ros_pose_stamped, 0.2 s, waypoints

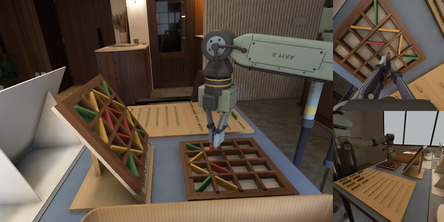R 730 41 70, 0 0 -100, 52 -85 0, 6. Base. Camera 1001 452 354, -28 -88 -38, -94 33 -5
pose: {position: {x: 0.7298, y: 0.0409, z: 0.0698}, orientation: {x: 0.963, y: 0.271, z: -0.002, w: 0.001}}
gripper: {position: 0.0060}
base: {forward: 0.0000, left: 0.0000, turn_left: 0.000}

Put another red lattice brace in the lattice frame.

pose: {position: {x: 0.7354, y: 0.0497, z: 0.0608}, orientation: {x: 0.972, y: 0.237, z: 0.002, w: -0.001}}
gripper: {position: 0.0002}
base: {forward: 0.0002, left: -0.0001, turn_left: 0.000}
